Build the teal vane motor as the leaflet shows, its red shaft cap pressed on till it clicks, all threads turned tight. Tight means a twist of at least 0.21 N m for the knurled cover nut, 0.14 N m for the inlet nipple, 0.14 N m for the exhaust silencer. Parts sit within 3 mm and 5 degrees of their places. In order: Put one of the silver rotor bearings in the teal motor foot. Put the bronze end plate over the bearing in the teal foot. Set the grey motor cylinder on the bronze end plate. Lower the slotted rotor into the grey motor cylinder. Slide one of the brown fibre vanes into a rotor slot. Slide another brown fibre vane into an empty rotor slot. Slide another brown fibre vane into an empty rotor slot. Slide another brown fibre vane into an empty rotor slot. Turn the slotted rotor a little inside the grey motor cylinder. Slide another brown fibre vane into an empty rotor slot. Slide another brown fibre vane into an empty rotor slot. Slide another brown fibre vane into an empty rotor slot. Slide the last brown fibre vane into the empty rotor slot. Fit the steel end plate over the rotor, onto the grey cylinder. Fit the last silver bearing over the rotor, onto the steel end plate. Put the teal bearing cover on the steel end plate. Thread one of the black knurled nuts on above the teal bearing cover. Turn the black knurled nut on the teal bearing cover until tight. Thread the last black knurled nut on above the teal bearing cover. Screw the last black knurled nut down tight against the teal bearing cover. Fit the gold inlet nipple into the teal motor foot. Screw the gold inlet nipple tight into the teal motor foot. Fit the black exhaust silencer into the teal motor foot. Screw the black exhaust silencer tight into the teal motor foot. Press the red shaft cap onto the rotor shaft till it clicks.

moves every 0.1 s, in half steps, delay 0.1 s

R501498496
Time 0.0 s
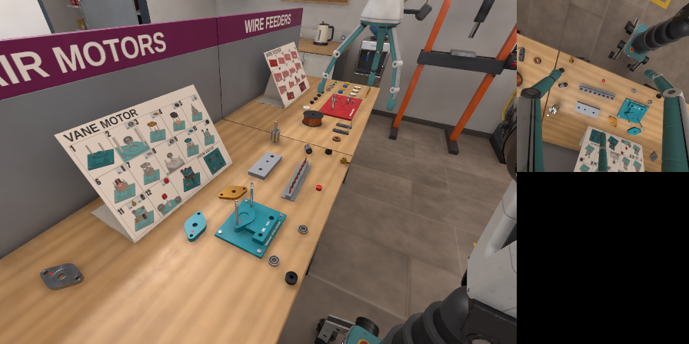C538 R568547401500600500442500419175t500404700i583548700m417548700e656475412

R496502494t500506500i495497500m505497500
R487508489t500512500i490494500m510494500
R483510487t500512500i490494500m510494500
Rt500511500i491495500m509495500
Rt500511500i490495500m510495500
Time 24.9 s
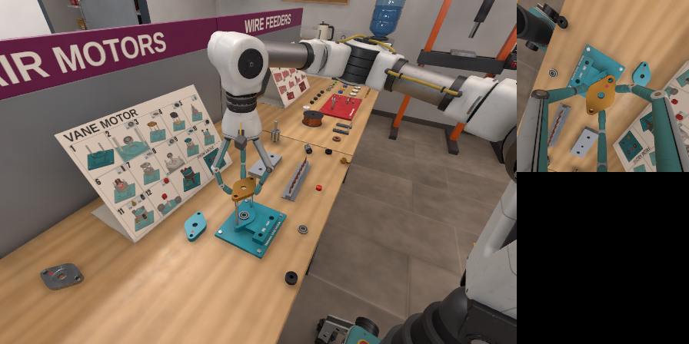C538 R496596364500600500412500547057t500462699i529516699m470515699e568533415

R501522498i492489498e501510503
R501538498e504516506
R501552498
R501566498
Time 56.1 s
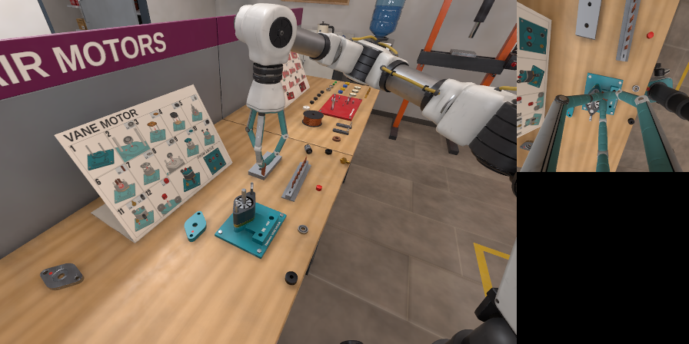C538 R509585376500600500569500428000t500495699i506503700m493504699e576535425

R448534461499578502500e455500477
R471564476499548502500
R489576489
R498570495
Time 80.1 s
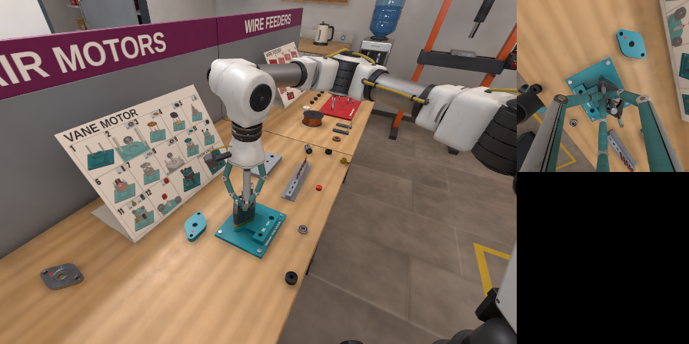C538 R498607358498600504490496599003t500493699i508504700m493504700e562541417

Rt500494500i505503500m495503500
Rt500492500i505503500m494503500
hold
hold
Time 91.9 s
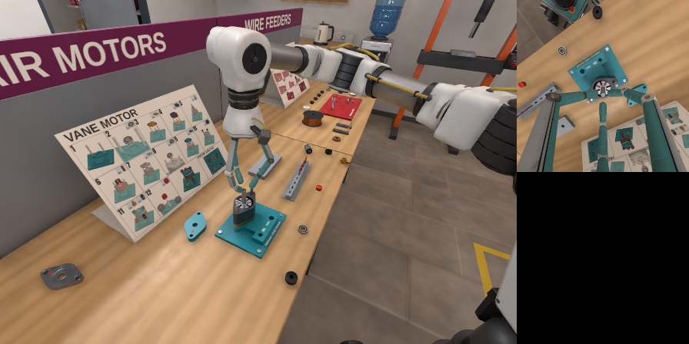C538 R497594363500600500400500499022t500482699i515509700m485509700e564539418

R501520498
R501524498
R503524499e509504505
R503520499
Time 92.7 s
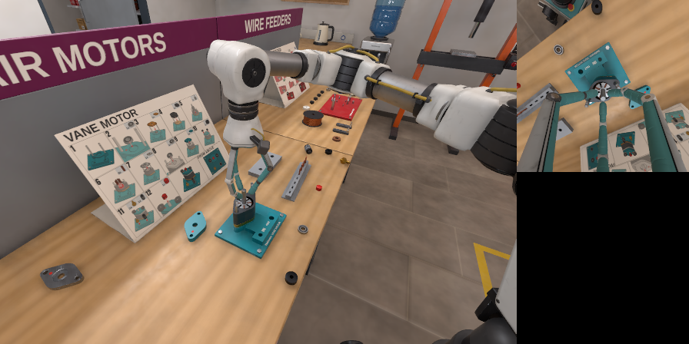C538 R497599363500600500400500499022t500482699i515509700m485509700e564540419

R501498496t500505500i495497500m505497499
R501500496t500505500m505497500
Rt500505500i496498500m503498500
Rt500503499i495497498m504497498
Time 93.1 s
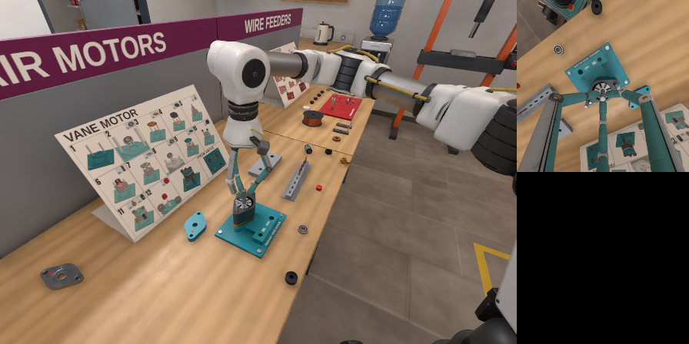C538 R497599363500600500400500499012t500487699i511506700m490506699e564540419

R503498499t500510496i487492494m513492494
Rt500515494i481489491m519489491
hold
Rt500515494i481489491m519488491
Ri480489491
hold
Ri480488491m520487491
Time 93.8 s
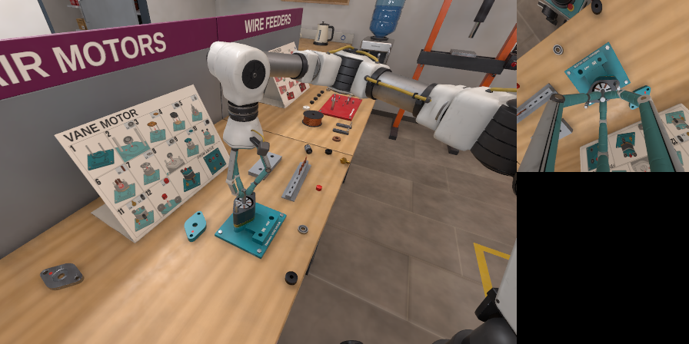C538 R497600363500600500400500499006t500490698i508505699m492505699e564540419

Rt500515494i479488490
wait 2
R503494499
R503490499502506501500
R503490499502526501500
R503490497500552500500t500516494m522486490
R501492496500570500500t500517493i477487489m523486488
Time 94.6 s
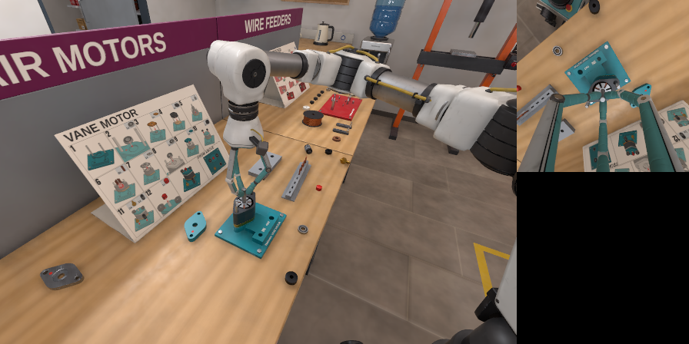C538 R497599363500600500400500506006t500490698i508505699m492505699e564540419

R501494496500580500500
R501496496500584500500t500517494i478487490m522486489
R503496497500580500500
R503496497500560500500
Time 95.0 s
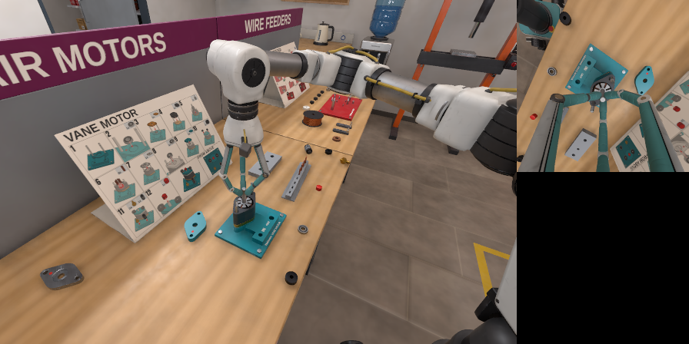C538 R497599363500600500411500547006t500490698i508505699m492505699e564540419

R503496499502532501500
R503494499502504501500t500516494i479488490m520487490
R501496496500484500500
R501498496500482500500t500515495i480489491
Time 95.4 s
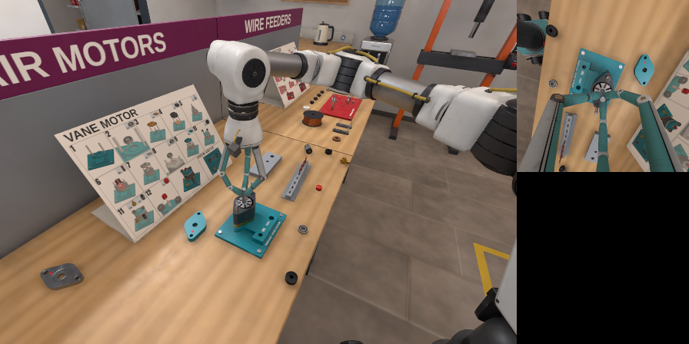C538 R497599363500600500421500562006t500490698i508504699m492505699e564540419

R501500496
R501500496m519487491
Rt500515494i481489491
hold
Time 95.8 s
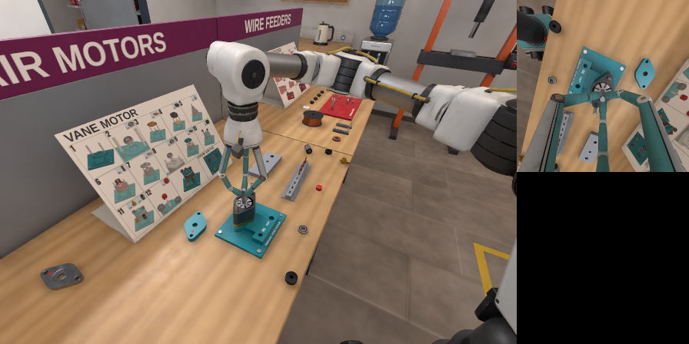C538 R497600363500600500417500556006t500490699i508504699m492505699e564541419

Rt500514495i482490492m518489492
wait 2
Rt500507497i491495496m509494496
Rt500499500i500499500m500499500
Ri501500500m499500500
Rt500499500i501501500m499501500
Rt500499500i501501500m499501500
Rt500498500i502501500m498501500
Rt500497500i503501500m498501500
Ri503502500m497502500
Rt500498500i503502500
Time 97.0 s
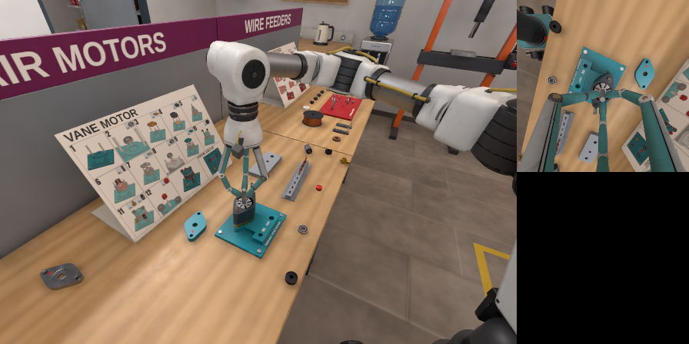C538 R497599363500600500417500556014t500486699i511506699m488507699e564541419

Rm498501500
R503486499
R503466499
R513450511499506502500t500499500e516480508
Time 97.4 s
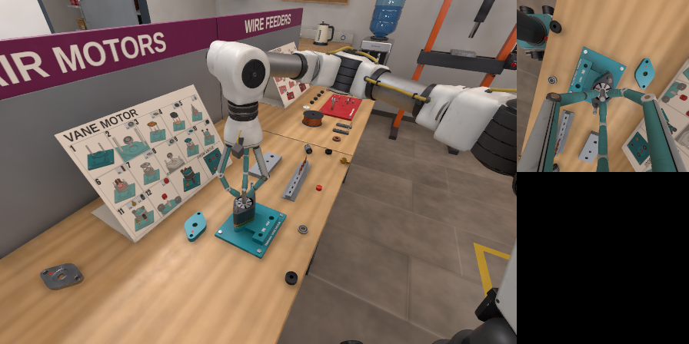C538 R497599363500600500417500556020t500484699i514508699m486508699e564541419

R535444532500518500500t500504499i493496498m507496498
R561454564500538500500t500501500i499499500m502499500
R584468590500556500500t500502500i497498499m503498499
R599484606500574500500t500509498i489494496m511493496
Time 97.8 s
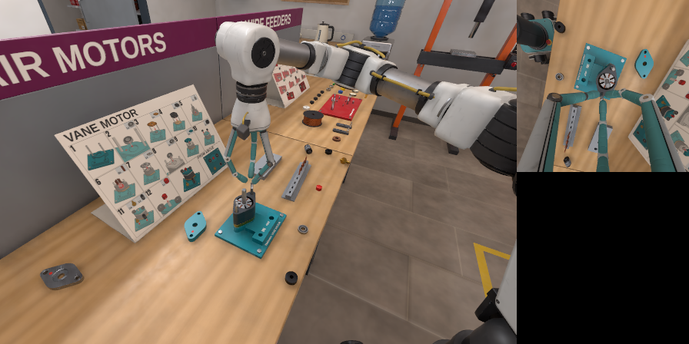C538 R502591369500600500424500565013t500486699i511506699m489506699e569538421

R605496613500588500500t500499500i500500501m500500501
R606508615500600500500t500505498i494496498m506496498
R606518615501608498500t500496502i506504502m494504502
R607526613501610498500
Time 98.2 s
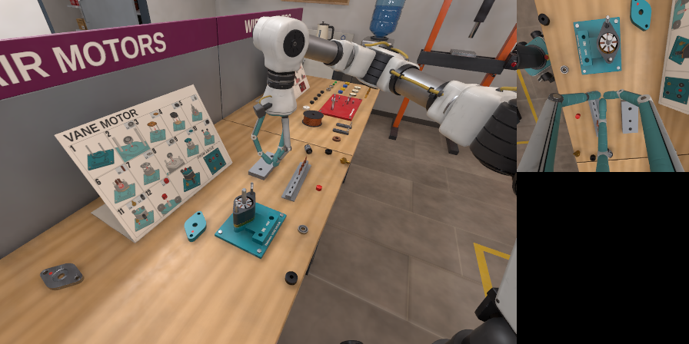C538 R518591387499600500463500593002t500490697i506503697m494503697e590539430

R605536613501604498500i505504502
R599544606501592498500
R592554597503578499500
R573560577502560501500
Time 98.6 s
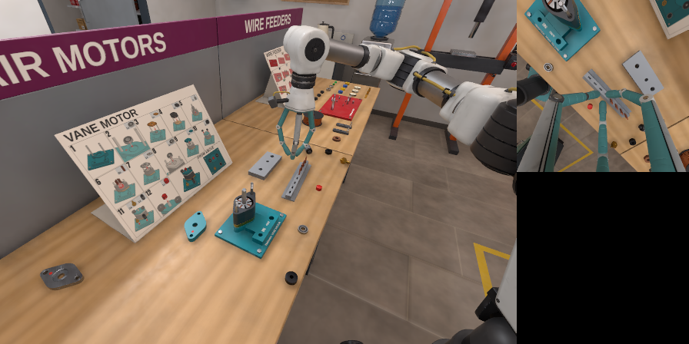C538 R534597405500600500517500599014t500487699i511507699m489506699e614541433

R554560555502542501500e580506492
R533548532500526500500e552508494
R516530515
hold
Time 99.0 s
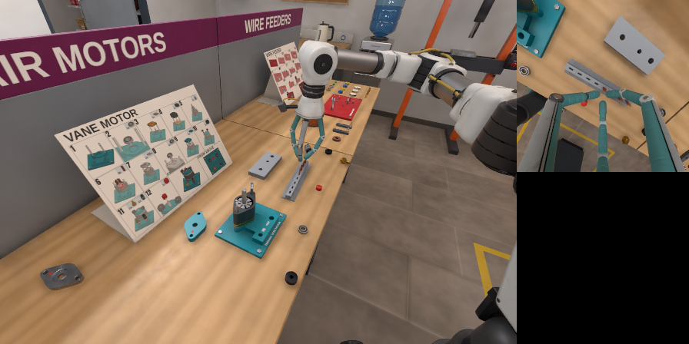C538 R542606414500600500540500592014t500487699i511507699m489506699e628542431

hold
hold
hold
R501506496
R501518496
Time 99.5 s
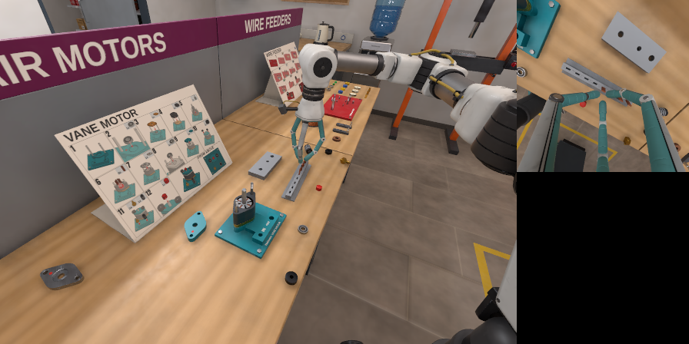C538 R542608415500600500541500591014t500487699i511507699m489506699e629542431

R501528496
R503534499
R503534499
R503534497
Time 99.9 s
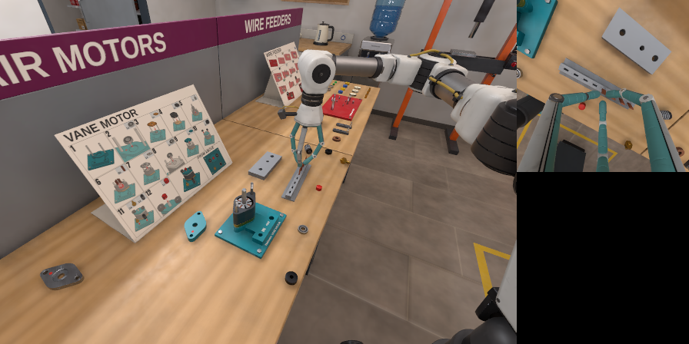C538 R542612414500600500541500591014t500487699i511507699m489506699e629542431

R501528496
R501524496t500503500i499499500m502499500
Rt500505500i497498500m503498500
R501508498t500505500i497498500m503498500
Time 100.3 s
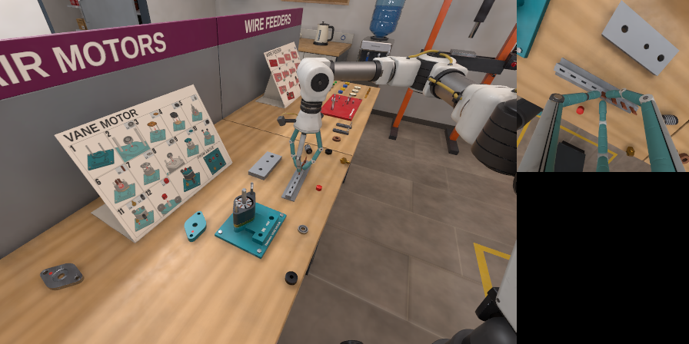C538 R542617414500600500541500591011t500489699i511507699m490506699e629542431

R501502498t500505500i497498500m503498500
Rt500505500i497498500m503498500
Rt500505500i497498500m504498500
Rt500500499i496498500
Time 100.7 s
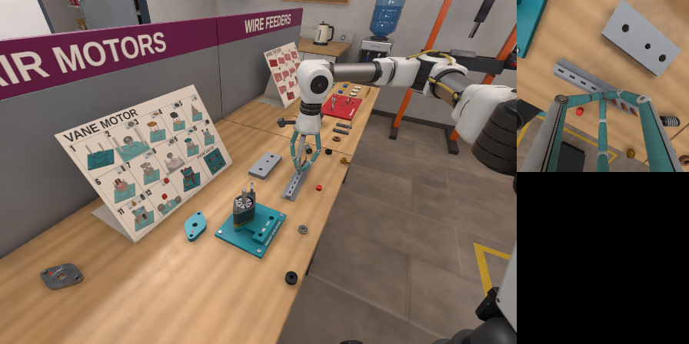C538 R542618414500600500541500591002t500494700i507504699m493504699e629542431

Rt500503499i497498499m503499499
Rt500507497i493496497m507497497
hold
Rt500506498m506497497
R503494499
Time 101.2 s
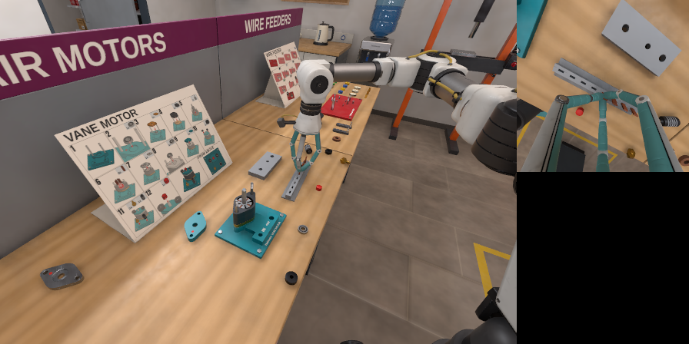C538 R542618414500600500541500591000t500496699i506504699m494503699e629542431

R503468499
R501434496500502500500
R492404488500516500500
R481388476500534500500
R456386453502570501500
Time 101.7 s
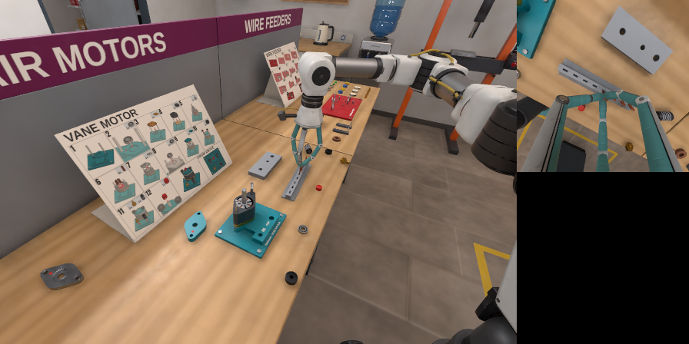C538 R542611414500600500542500591000t500496699i506504699m494504699e629542431

R433390429501602498500
R418406413501630498500
R412424405501646498500
R413442407500656500500e371488491
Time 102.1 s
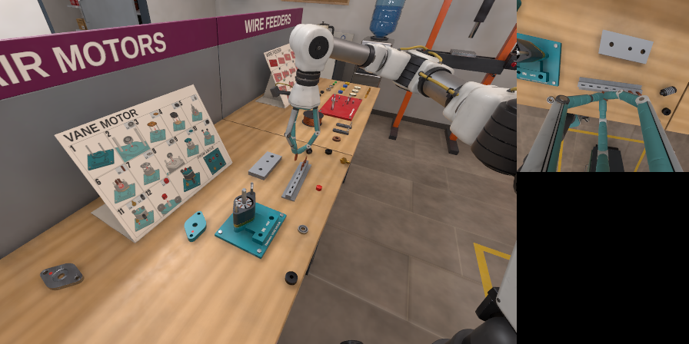C538 R533594406500600500578500562000t500496699i506504699m494504699e615541433

R415454408502660501500
R415464408502660501500e381480480
R412470405502660501500e378480471
R404478399499658502500e377480464
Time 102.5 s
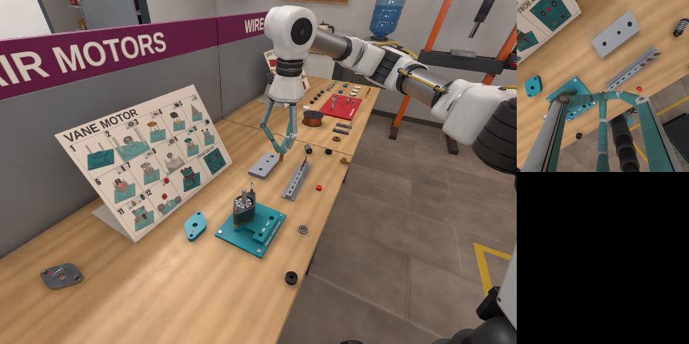C538 R519586391500600500599500483000t500496699i506504699m494504699e594539430

R398482393499652502500e372480453
R404496397499628502500
R416508410499600502500
R445538436501566503500
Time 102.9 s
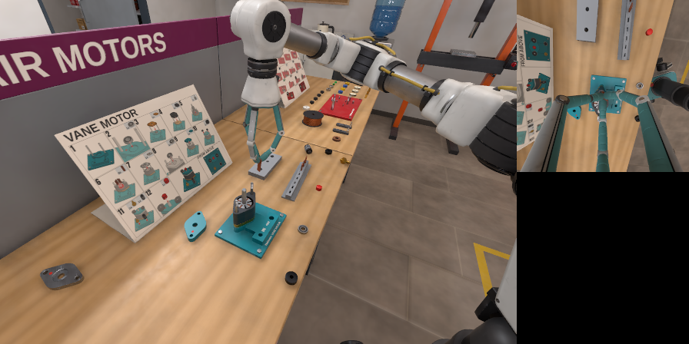C538 R504584376500600500555500416000t500496699i506504699m494504699e574535424

R467566462499540502500
R486578482
R497574492
R501550496
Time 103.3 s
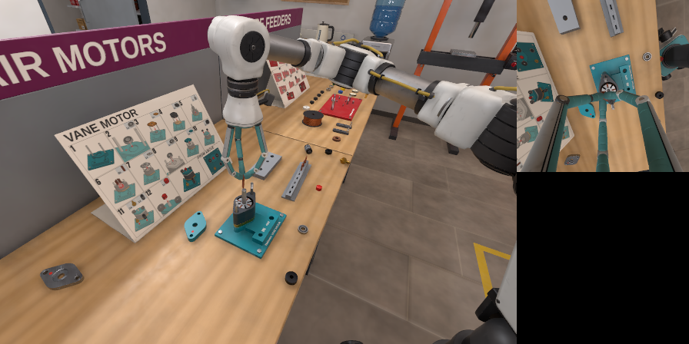C538 R496592368500600500528500404000t500496699i506504699m494504699e566537419

hold
hold
hold
hold
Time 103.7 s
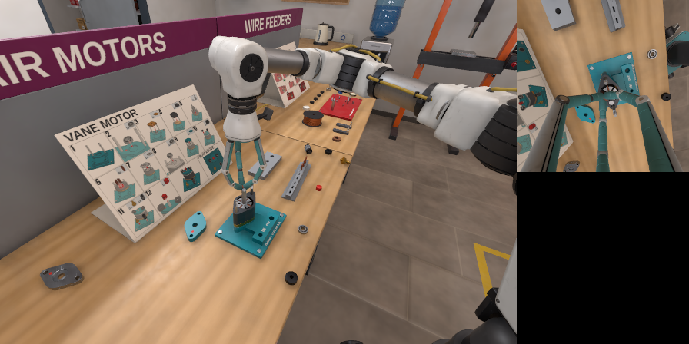C538 R496598367500600500527500404000t500496699i506504699m494504699e566540420

R499500504486500492500t500504499i493496497m506496498
R496502509473498486500
R496504511473498486500
R500504506482498491500
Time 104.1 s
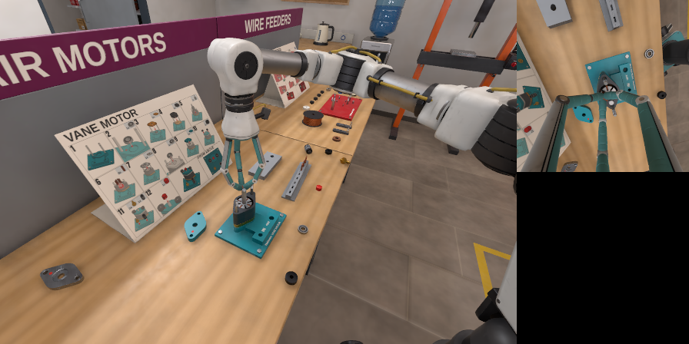C538 R496599368503600495527494404000t500496699i506504699m493503699e567541420

R502504501
R503502497
R501504496
R501506498
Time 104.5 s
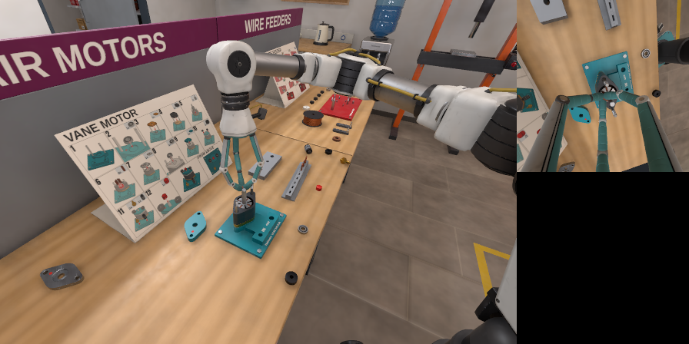C538 R496600368507599487528485405000t500496700i506504699m493503699e567542421

hold
hold
hold
R503494497
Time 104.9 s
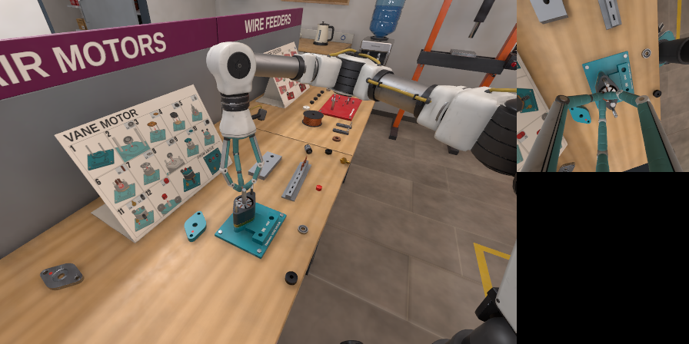C538 R496600368507599487528485405000t500496700i506503699m493503699e567542421

R503488497
R503486497
hold
hold
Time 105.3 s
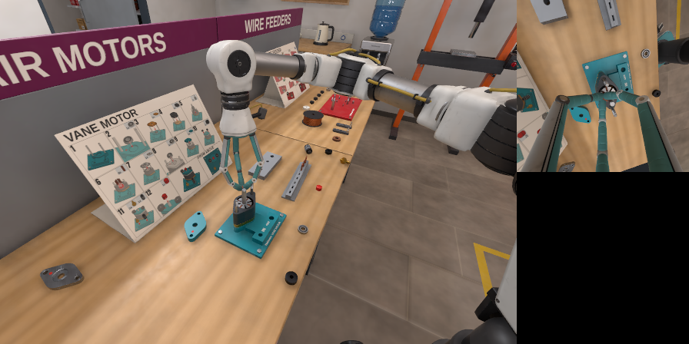C538 R496599368507599487528485405000t500496700i506504699m493503699e567542421

hold
hold
R504496495512498509500
R507496492520496514500
R507498492520496514500
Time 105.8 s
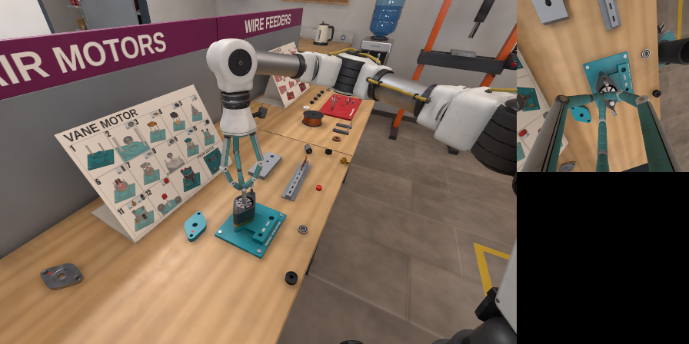C538 R496599368505599489528488405000t500496700i506504699m493503699e567542421

R505500493514498509500i494497497m507497497
R501504496
R501504498
R503504499
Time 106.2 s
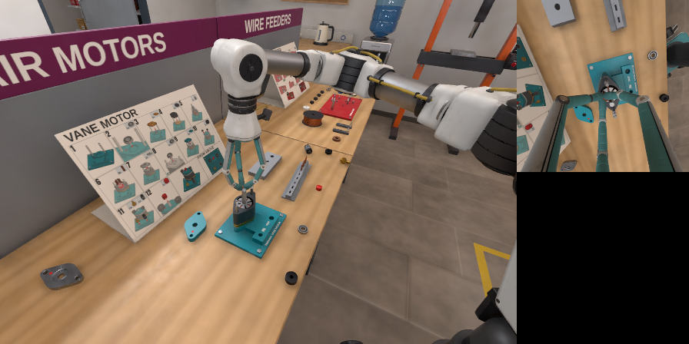C538 R496599368500600497530497405000t500496699i506504699m494503699e568541421

R503504499
R503504499
hold
hold
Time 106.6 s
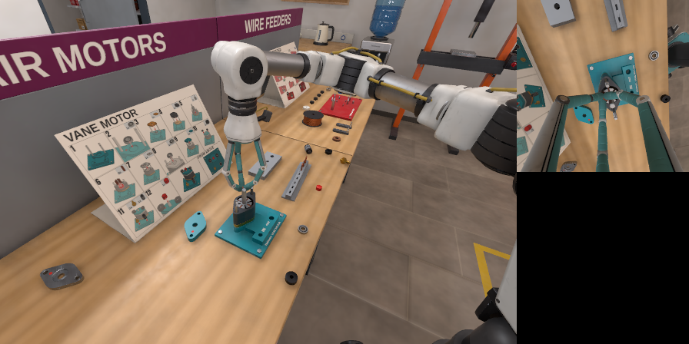C538 R496600368500600497530497405000t500496699i506504699m494503699e568541421

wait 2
R501506496
R501512496
R502520494
R504522495
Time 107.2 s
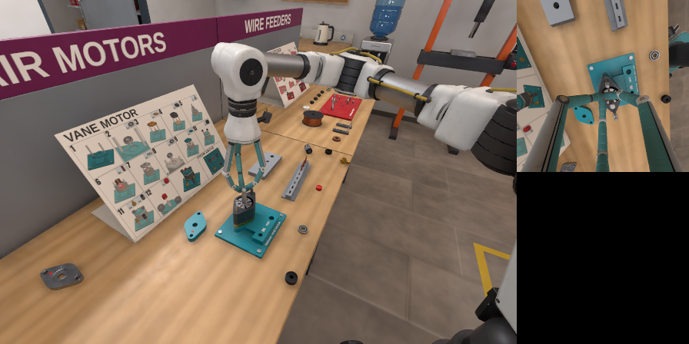C538 R496601368500600497530497405000t500496699i506504699m494503699e568542421

R504522495
R503520497
R501514496i494496497m507498497
Rt500503499i496497498m506498498
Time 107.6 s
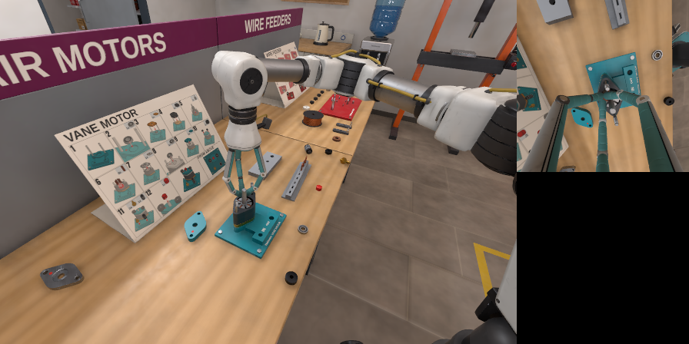C538 R496605368500600497530497405000t500496699i506504699m494503699e568543421

Rt500501500i498499500m502499500
Rt500499500i500501500m499500500
Rt500499500i501501500m499500500
R503498499t500498500i502501500m498501500
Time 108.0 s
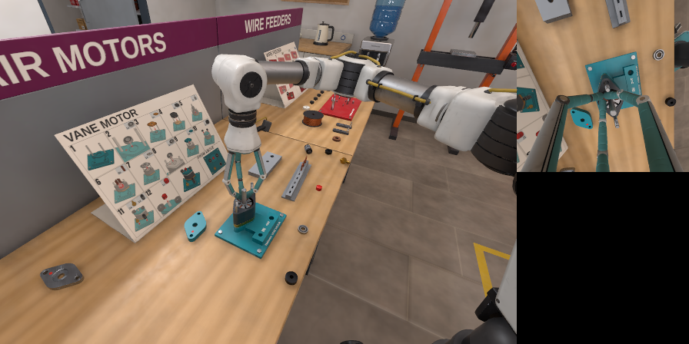C538 R496606368500600497530497405001t500495700i507504699m493503699e568543421

Rt500497500i502501500m498501500
Rt500493500i505503500m495503500
Rt500491500i506503500m495504500
Ri504502500
